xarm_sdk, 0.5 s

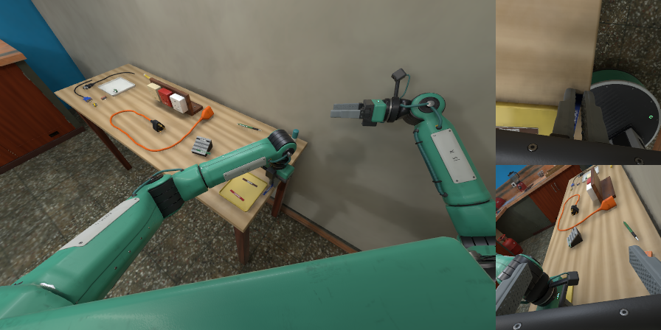R 578 -370 275, 51 82 -25, 74 -57 -36, 110. L 507 -179 13, -1 1 -100, -77 -64 0, 8. Camera 130 -15 621, 62 -10 -78, -16 -99 0
right.set_servo_cartesian([578.4, -370.4, 274.9, -125.0, -63.6, 0.5])
right.set_gripper_position(850)
left.set_servo_cartesian([507.4, -178.6, 12.8, 179.9, 0.7, -50.4])
left.set_gripper_position(63)

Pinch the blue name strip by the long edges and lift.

right.set_servo_cartesian([578.3, -370.3, 275.2, -125.1, -63.7, 0.6])
left.set_servo_cartesian([535.5, -199.4, 12.4, 179.8, 1.1, -45.6])
left.set_gripper_position(56)
